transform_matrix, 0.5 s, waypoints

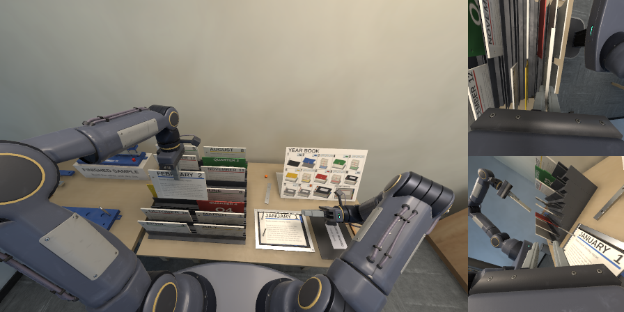R 379 -289 946, 4 99 -12, 55 -12 -82, 28. L 405 233 1133, -19 0 -98, -98 0 19, 5. Base. Camera 55 4 1593, 71 4 -70, 5 -100 0
right matrix: 0.832 0.553 0.040 0.379 0.032 -0.120 0.992 -0.289 0.553 -0.825 -0.118 0.946; gripper: 0.028
left matrix: 0.000 -0.981 -0.192 0.405 -1.000 0.000 0.001 0.233 -0.001 0.192 -0.981 1.133; gripper: 0.005
base: 0.000 0.000 0.000

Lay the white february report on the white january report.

right matrix: 0.395 0.919 0.006 0.387 0.002 -0.007 1.000 -0.224 0.919 -0.395 -0.004 1.044
left matrix: -0.002 -0.955 -0.296 0.406 -1.000 0.001 0.002 0.035 -0.002 0.296 -0.955 1.124; gripper: 0.000
